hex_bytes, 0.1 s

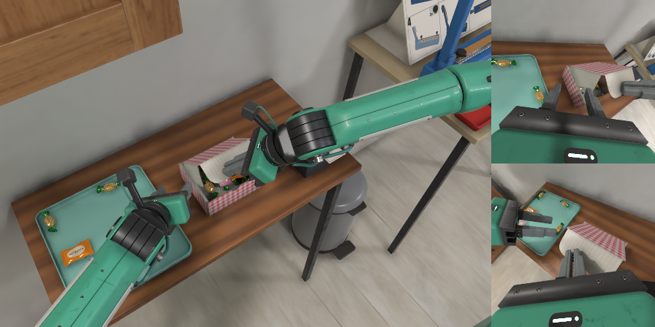R -30 697 492, -68 72 16, 23 0 97, 4. L -144 731 460, 14 56 81, 96 -27 2, 48. Base. Camera 1651, 0 81 59, 100 0 0

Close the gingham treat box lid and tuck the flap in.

800800800800800800EF184E7CB84D74578A8007F9800800800
